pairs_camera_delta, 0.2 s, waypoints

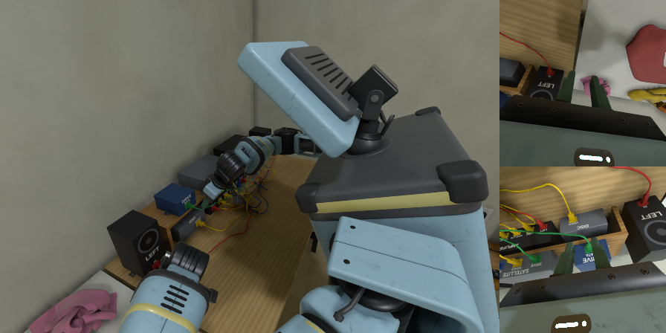R -153 129 834, -46 64 62, -45 43 -78, 31. L -214 328 582, -43 65 63, -47 43 -77, 28. Base. Camera 706, -1 -88 -48

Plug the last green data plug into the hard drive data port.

R: position x=+46 y=-10 z=+20 rotation rx=-0.1 ry=+0.3 rz=-0.3 | L: position x=+0 y=-1 z=+0 | base forward=+0 left=+0 turn_left=+0.0
